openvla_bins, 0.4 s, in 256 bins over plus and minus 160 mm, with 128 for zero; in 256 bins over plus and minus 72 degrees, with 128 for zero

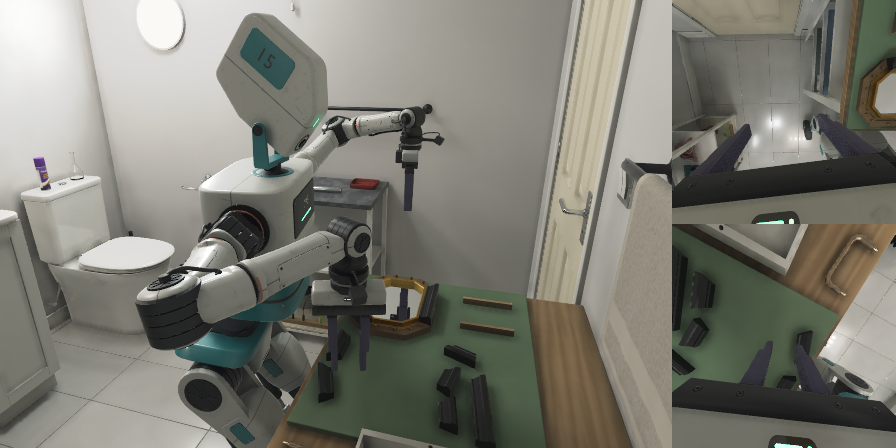R 24 262 877, 1 93 37, -100 1 0, 42. L 230 -76 1472, 1 94 35, -17 35 -92, 124. Base. Camera 642, -1 -93 -36

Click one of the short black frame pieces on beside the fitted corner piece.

128 132 127 128 128 128 83 128 128 128 128 128 128 247 128 128 128
